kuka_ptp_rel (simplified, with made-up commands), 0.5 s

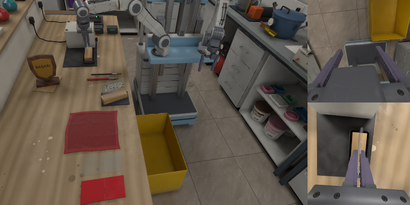R joints 72 37 59 -17 90 -71, 363 -678 979, -31 0 -95, 1 100 0, 5. L joints -24 3 125 0 52 24, 560 60 891, 0 0 -100, 0 -100 0, 80. Torso joints 560. Camera 1564 -568 1607, -70 21 -68, 20 97 9

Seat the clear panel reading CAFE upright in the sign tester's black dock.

R: PTP_REL {A1 0.02, A2 0.58, A3 0.19, A4 0.12, A5 -0.29, A6 0.02}
R: GRIP(44.7)
L: PTP_REL {A1 -0.02, A2 0.03, A3 -0.07, A4 -0.01, A5 0.06, A6 0.03}
